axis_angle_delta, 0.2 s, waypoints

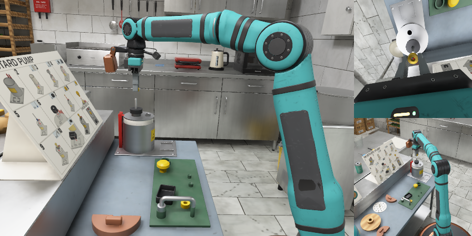R 430 -647 269, 0 0 -100, 34 94 0, 25. Camera 666 336 469, -38 -87 -31, -92 38 5

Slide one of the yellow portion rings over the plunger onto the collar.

position: 0.1 0.0 -2.8; rotation: -0.68 -0.70 -0.22 0.1; gripper: 2.0
